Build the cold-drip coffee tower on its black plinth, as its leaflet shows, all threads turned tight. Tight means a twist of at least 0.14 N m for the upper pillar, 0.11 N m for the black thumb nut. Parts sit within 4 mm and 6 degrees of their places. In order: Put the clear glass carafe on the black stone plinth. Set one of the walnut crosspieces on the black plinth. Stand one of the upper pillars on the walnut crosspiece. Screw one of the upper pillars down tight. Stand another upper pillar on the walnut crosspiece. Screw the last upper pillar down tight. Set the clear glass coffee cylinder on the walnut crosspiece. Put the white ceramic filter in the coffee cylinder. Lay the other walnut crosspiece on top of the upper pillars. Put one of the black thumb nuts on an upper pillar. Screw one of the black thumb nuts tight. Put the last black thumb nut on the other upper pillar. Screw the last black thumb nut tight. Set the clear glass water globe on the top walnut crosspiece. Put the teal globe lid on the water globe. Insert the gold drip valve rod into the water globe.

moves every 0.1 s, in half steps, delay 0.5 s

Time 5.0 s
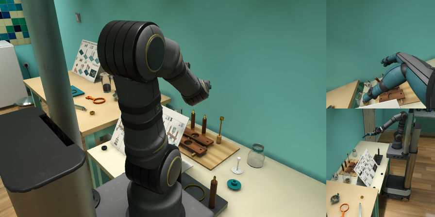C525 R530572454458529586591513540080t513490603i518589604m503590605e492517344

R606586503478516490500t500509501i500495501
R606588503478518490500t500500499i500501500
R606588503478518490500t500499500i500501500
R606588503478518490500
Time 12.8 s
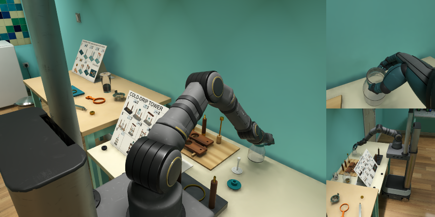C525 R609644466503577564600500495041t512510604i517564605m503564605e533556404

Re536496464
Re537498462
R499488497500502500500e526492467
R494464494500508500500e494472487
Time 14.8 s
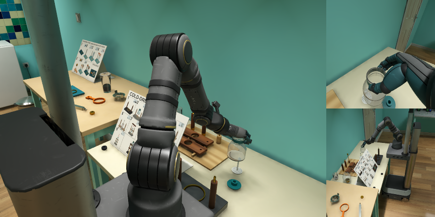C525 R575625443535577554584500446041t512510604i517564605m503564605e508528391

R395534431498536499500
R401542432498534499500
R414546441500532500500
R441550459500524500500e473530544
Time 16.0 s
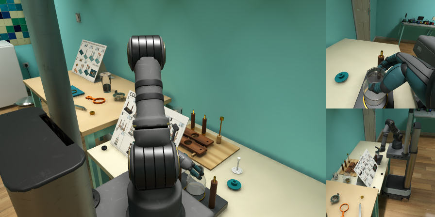C525 R532638413556577529547499412041t513510604i518565605m503564605e494530395

R500502500501500503500
R499504502501500506500
R499508502
R500510500
R501512498
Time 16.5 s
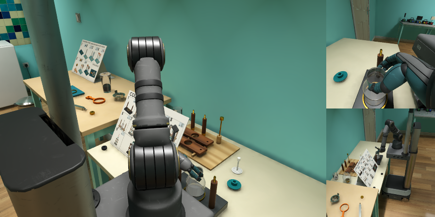C525 R531639413556578529546499411041t513510604i518565605m503564605e494531396

R501514498
R501514498
R501514498
R503512499
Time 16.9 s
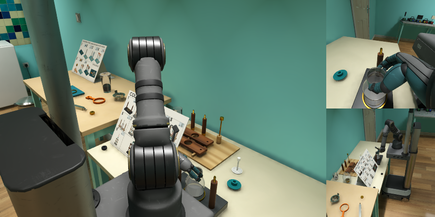C525 R531640413555579529546501411041t513510604i518565605m503564605e494531396

R503508499
hold
R501502498
hold
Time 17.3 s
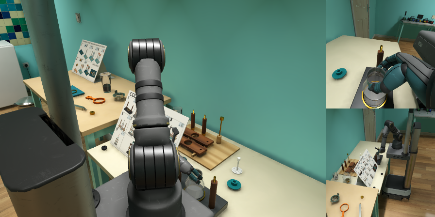C525 R531642413554579529546501411041t513510604i518565605m503564605e494532398

R503498499
hold
hold
R501500498
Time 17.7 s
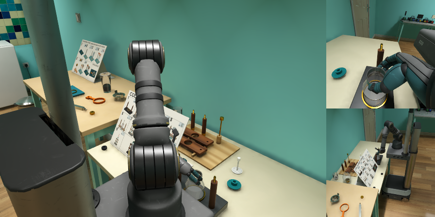C525 R531643413555579529546501411041t513510604i518564605m503564605e493533399

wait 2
Rt501518497i499489498m501493498
Rt500507499i500495499m500497499
Rt500499500i500501500m500501500
R501496498t500499500
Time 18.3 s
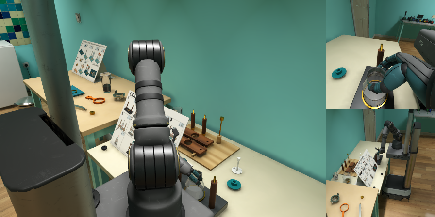C525 R531643413554579529546501411041t513510604i518564605m503564605e494533399

R495478497t500499500i500502500m500502500
R487454494501502503500t500499500i500503500m500503500
R487426498501508506500t500496500i500505500m500505500
R492406504502516508500t500492500i500510500m500511500
R500388514501524513500t500488500i500514500m500515500
R506378523502530516500t500490500i500513500m500514500
R510370528502532518500
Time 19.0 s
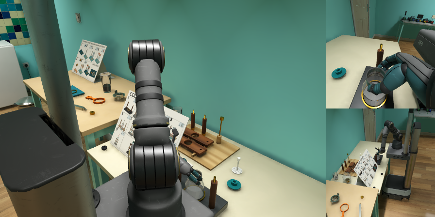C525 R531643413554579529546501411045t513507604i518566605m503565605e494533398

R513366530504534519500
R513364530504536519500
R515368536503536521500
R519380551503538521500
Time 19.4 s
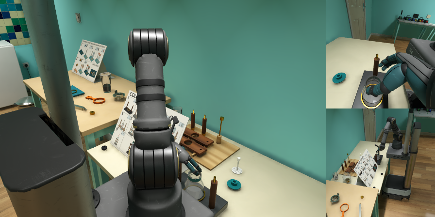C525 R529631413553580527541503409058t513502604i518574605m503573605e496524386

R525400564503538521500
R527432571502532518500
R525462564501524513500
R518484545500514507500
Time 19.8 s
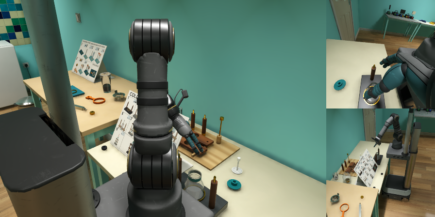C525 R530608418548586518521508403077t513494604i518584605m503584605e499519373

R511494524501508503500
hold
hold
hold
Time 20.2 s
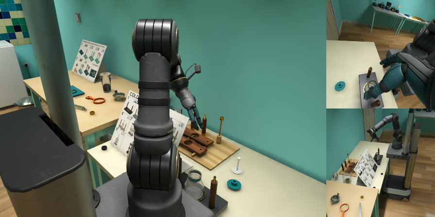C525 R533591427541591510500511401078t513494604i518584605m503584605e501520376

B500501500
B504507500
R501500498 B511518500
B520531500
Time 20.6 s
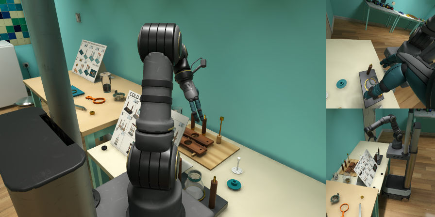C525 R535589432538592508493511401078t513494604i518584605m503584605e503522381

B526542500
B531549500
B532551500
B531550499
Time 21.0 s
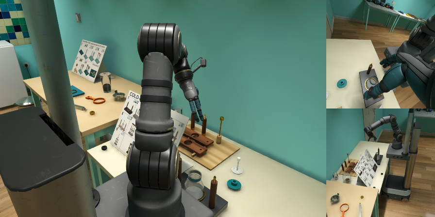C525 R534588433538592508492512401078t513494604i518584605m503584605e502522382

B528545499
B523536500
B515524500
B507511500
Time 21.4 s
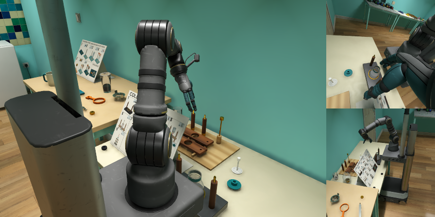C525 R531589455539592508493511401078t513494604i518584605m503584605e499522401

hold
hold
hold
hold
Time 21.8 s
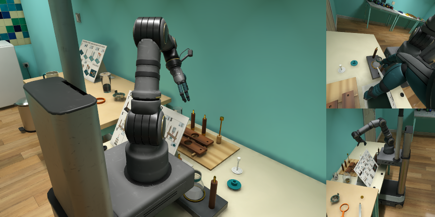C525 R527589476539592507492511401078t513494604i518584605m503584605e496522422

hold
hold
R512500525501508506500
R521502552502516508500
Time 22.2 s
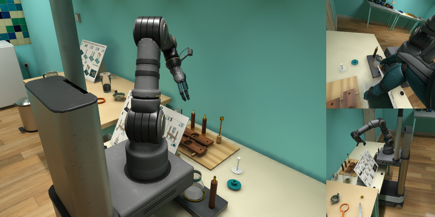C525 R527588476539592508492512401078t513494604i518584605m503584605e495522425

R529520579502528516500e544556586
R533546589504536519500e571576592
R528580571505540522500e588580577
R522608546506540523500e592576553
R515626524506540523500e588572534
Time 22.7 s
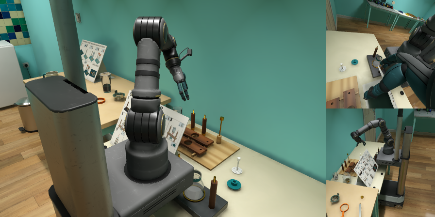C525 R527589477539592508492511401078t513494604i518584605m503584605e495522426

R511632517506538523500e582574525
R507634514505538522500e575578521
R507634514505538522500e571586520
R508636513506538520500e568592516
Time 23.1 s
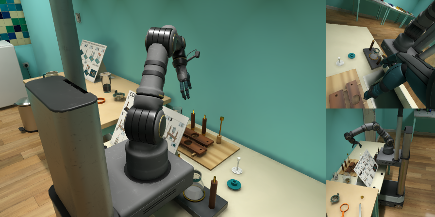C525 R531595490530595502473511404078t513494604i518584605m503584605e504533440

R508634513506538520500e567600508
R508628510504534519500e558604502
R506618509505530518500e552604498
R504598505504522512500e538590496
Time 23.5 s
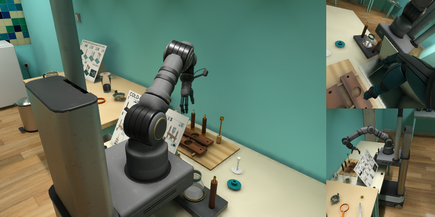C525 R533616494518598499452508413078t513494604i518584605m503584605e518545446

R503576502503516509500e526570493
R502546501
R501524498
hold
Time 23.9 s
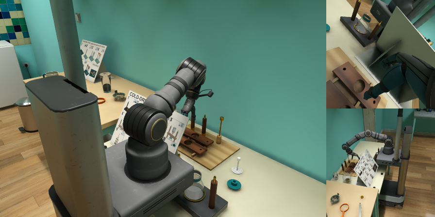C525 R534638496506600499434503425078t513494604i518584605m503584605e529561448

hold
hold
hold
R501516503
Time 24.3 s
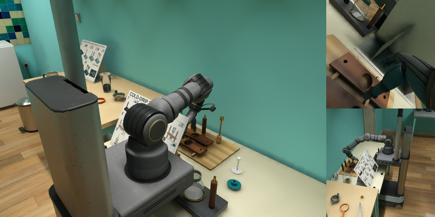C525 R534652497500600500426500433078t513494604i518584605m503584605e534574448

R501536503e500536500
R501548503501500498500e503548502
R500550500
R500544500e501544498
R500540500e499542497
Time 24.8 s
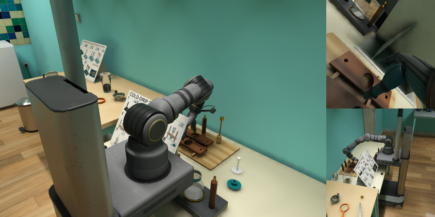C525 R534653497500600500426500433078t513494604i518584605m503584605e534575448

R500528500
hold
hold
R503514499498500503500
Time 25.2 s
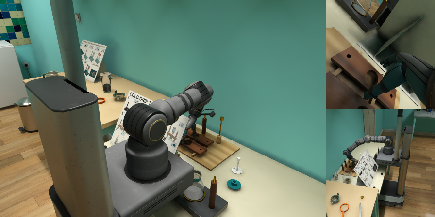C525 R534660497500600500426500433078t513494604i518584605m503584605e534581448

Rt499501500
hold
R504518498496500507500
R504524498493498510500
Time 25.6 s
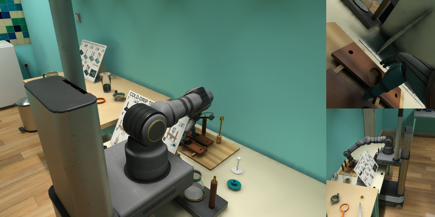C525 R533663498502600501426502433078t513493604i518584605m503584605e534585447

R505528496
R504528498492498509500t499501501
hold
hold
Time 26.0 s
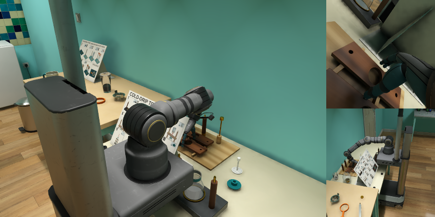C525 R534663498502600502426503433078t513494604i518584605m503584605e535585447

Rt499501500
hold
Rt499502500i500497500m500497500
Rt499504500i500495500m500495500
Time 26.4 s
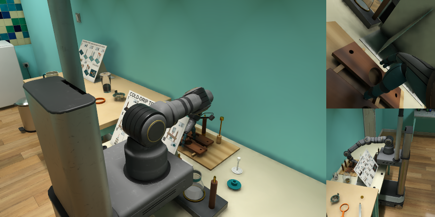C525 R534663498501600502426503433078t513494604i518584605m503584605e534586447

Rt500505500i500495500
Ri500496500m500495500
Rt500506500i500495500m500495500
R500530493t500507501i500495500m500495500
Rt500508501i500495500m500495500
Ri500495500m500495500
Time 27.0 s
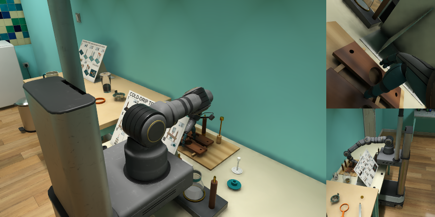C525 R534663498502600503426504433074t513495604i518581605m503582605e534585448

Ri500495500m500495500
Ri500495500m500495500
Ri500495500m500495500
Ri500495500m500495500
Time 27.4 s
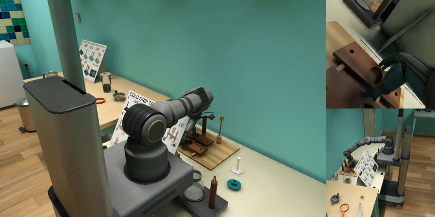C525 R534663498502600503426504433066t513497604i518576605m503576605e534586448

Ri500495500m500495500
Rt500503501i500495500m500495500
Ri500495500m500495500
Ri500495500m500495500
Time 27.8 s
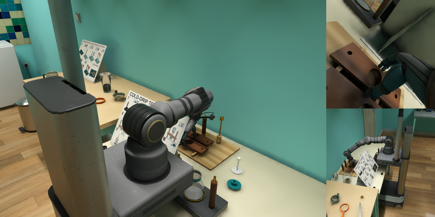C525 R534663498503600503426504433060t513497604i518570605m503570605e534585448

Rt500503501i500495500m500495500
Ri500494500m500495500
Ri500494500m500494500
Rt500503501i500499500m500494500
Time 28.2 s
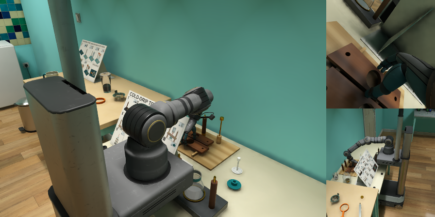C525 R534663498502600503426504433055t513497604i518564605m503564605e534585448

Rt500508501i500496499m500498499
Rt500519502i500491497m500496498
Rt501530500i499485494m500493496
Rt501531500i499485495
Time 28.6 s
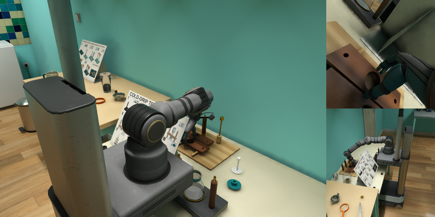C525 R534663498502600503426504433051t513495604i518559606m503559606e534585447

R499526494t501525501i500489497m500495498
R499512494t501519501i500494499m500497499
R501498496t501520501
R501484496t501521501i500493498
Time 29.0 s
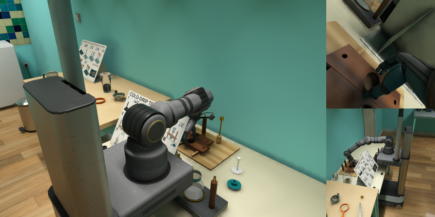C525 R534663498502600503426504433047t513495604i518555605m503555605e534585447

R501476496t501521501m501496499
R501478496t501516500i500492497
Rt501518496i499486497m500488499
Rt499497499i500500503m500496502
